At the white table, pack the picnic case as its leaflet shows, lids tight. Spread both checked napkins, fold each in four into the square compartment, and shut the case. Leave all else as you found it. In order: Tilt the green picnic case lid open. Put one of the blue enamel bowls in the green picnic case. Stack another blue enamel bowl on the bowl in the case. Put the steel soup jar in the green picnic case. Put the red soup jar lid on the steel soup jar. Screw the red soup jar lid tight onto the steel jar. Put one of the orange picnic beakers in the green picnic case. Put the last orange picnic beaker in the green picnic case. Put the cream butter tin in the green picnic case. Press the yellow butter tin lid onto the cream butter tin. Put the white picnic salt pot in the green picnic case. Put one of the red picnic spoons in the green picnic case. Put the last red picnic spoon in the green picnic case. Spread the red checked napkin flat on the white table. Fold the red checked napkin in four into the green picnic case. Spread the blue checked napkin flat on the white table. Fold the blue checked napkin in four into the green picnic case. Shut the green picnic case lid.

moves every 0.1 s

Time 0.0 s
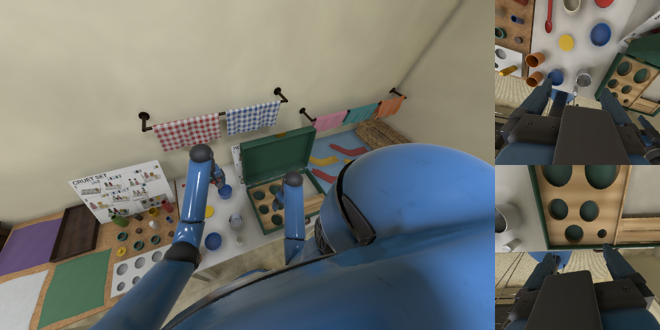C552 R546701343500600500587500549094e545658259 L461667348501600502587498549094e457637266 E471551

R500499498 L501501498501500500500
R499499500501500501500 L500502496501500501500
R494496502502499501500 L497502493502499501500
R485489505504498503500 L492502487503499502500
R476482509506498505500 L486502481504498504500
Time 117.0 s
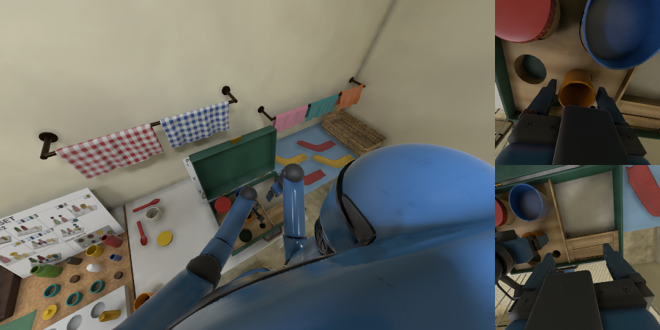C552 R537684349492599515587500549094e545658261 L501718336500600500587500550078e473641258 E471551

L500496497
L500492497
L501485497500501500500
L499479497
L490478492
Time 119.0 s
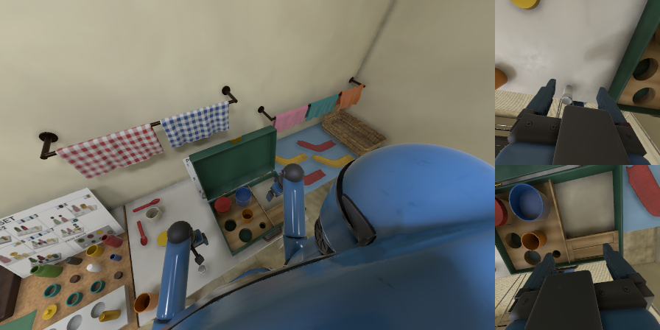C552 R537684349492599515587500549094e545658261 L443705292501600500587499549081e451658207 E471551

L466502467
L467503467
L467503467
L467503466
L468503466
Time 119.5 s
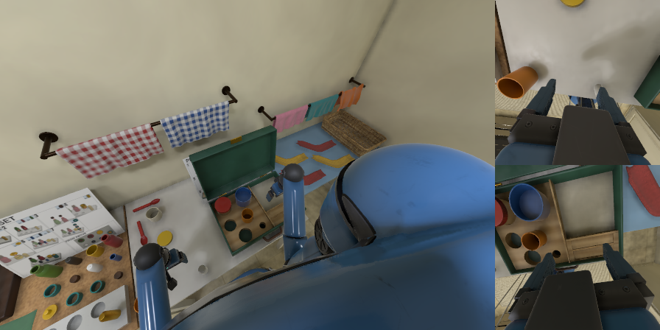C552 R537684349492599515587500549094e545658261 L424705275501600500587499549081e457656195 E471551

L468503466
L467504465
L468505464
L470506467
L473508469
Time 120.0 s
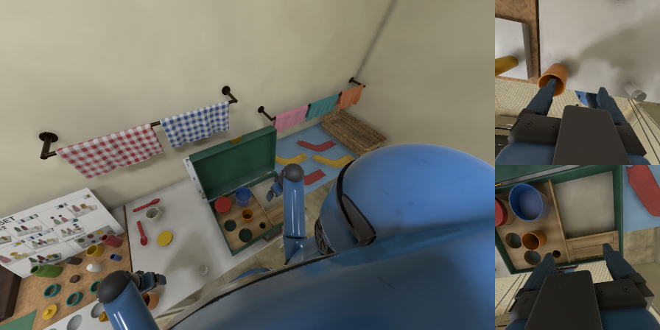C552 R537684349492599515587500549094e545658261 L407706257501600501587499549081e467655194 E471551

L479510474
L484511480
L490509486
L495505491
L498503495
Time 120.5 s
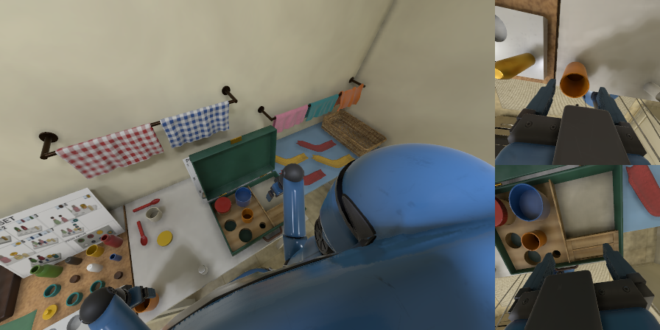C552 R537684349492599515587500549094e545658261 L399710248500600500587500549081e469655198 E471551

L499502497
hold
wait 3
L500502497
L500503496
hold
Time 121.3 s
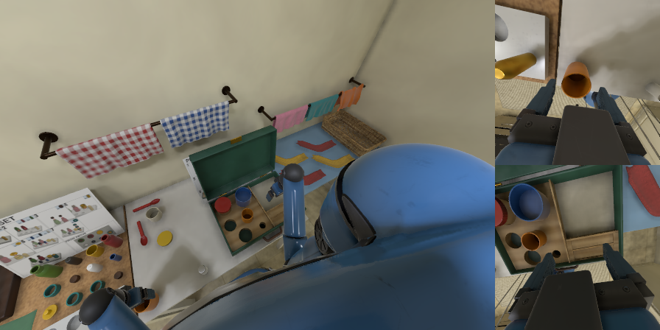C552 R537684349492599515587500549094e545658261 L399711247500600500587500549081e469655198 E471551

hold
hold
L500505497
L500509497
L500513497
L500512497
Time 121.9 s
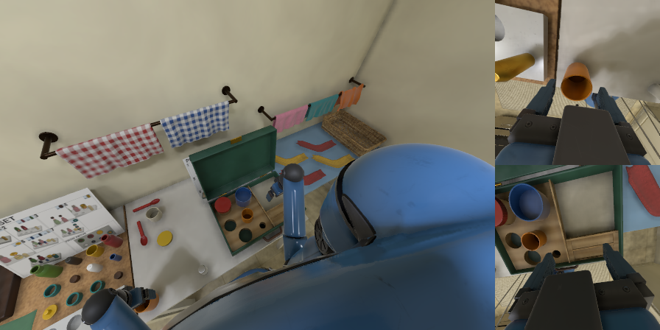C552 R537684349492599515587500549094e545658261 L399713247500600500587500549081e470655198 E471551

L500507497
hold
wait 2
L500502498500500500495
hold
hold
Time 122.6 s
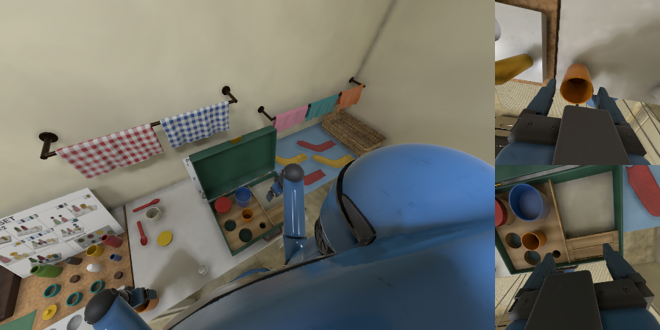C552 R537684349492599515587500549094e545658261 L399715247500600500587500549076e469655198 E471551

L501501497500500500495
hold
L500501498500500500495
hold
L500502498501500500495
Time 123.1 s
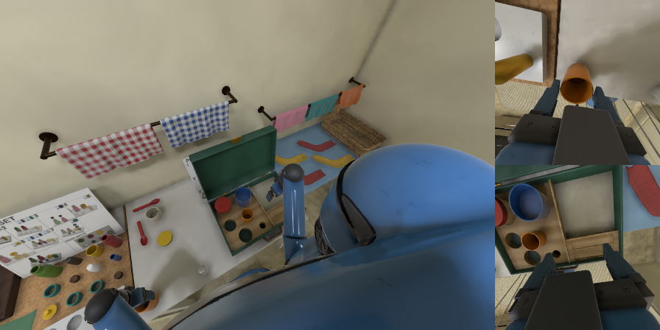C552 R537684349492599515587500549094e545658261 L399715247500600500587500549066e469655198 E471551

hold
L501502497500500500495
hold
hold
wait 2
L501498499
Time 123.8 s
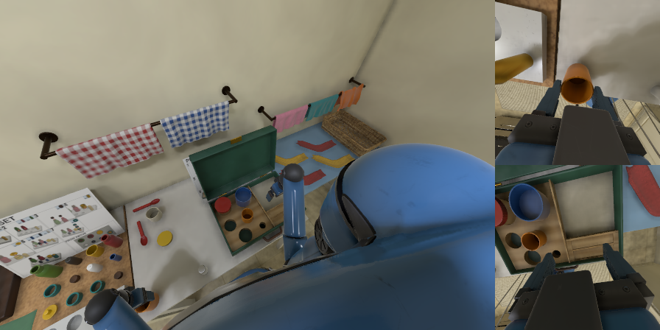C552 R537684349492599515587500549094e545658261 L399715247500600500587500549061e470655198 E471551

L502493500500500499500
L505487505
L509483511
L516482518
L522484526
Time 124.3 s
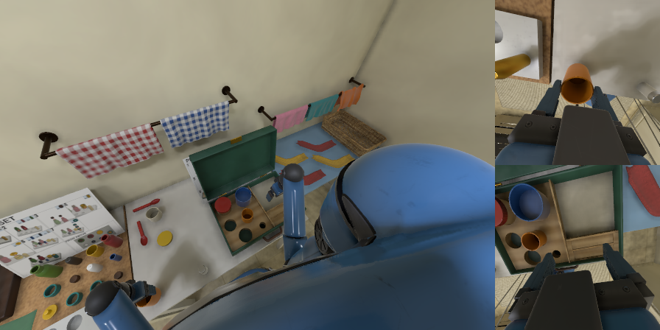C552 R537684349492599515587500549094e545658261 L403707253500600500587500549061e468655196 E471551

L526487530
L528490532
L530493533
L531496533
L532498533
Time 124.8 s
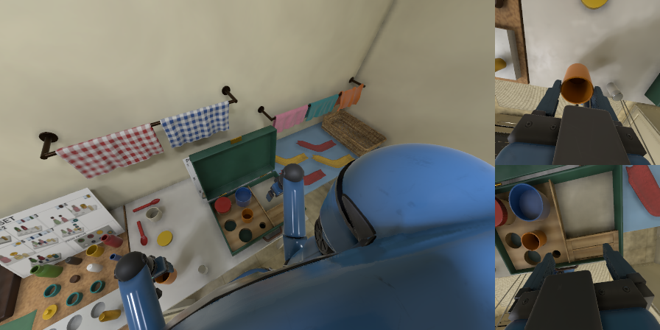C552 R537684349492599515587500549094e545658261 L418701271500600499587500549061e459656196 E471551

L533499533
L533499532
L534500532
L534500532
L534500531
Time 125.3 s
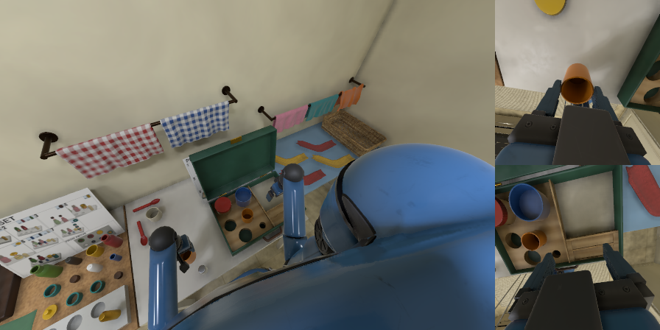C552 R537684349492599515587500549094e545658261 L436700289500600500587500549061e452658206 E471551

L535500531
L536501531
L535501530
L535500529
L536500529
